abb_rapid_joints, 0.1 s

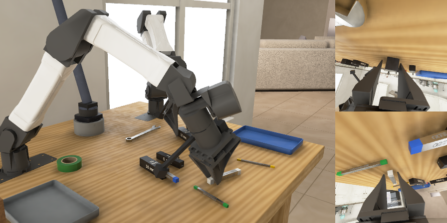R joints 23 35 85 33 66 -39, 495 -71 15, 22 53 -82, -92 39 1, 32. L joints 37 -27 160 1 95 5, 279 147 16, 62 -37 -69, 50 87 -1, 43. Camera 780 -692 380, -53 80 -29, 83 56 2
T_ROB_R: MoveAbsJ [22.7,35.5,85.3,33.0,66.3,-38.6], vmax, fine, tool0;
T_ROB_R: g_MoveTo 31.8;
T_ROB_L: MoveAbsJ [37.2,-26.6,159.8,0.8,94.9,5.3], vmax, fine, tool0;
T_ROB_L: g_MoveTo 43.3;

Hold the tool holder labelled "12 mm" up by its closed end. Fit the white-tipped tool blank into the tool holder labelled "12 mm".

T_ROB_R: MoveAbsJ [22.7,35.6,85.3,33.0,66.1,-38.6], vmax, fine, tool0;
T_ROB_R: g_MoveTo 1.4;
T_ROB_L: MoveAbsJ [37.2,-26.5,159.8,0.7,94.9,5.2], vmax, fine, tool0;
T_ROB_L: g_MoveTo 15.8;
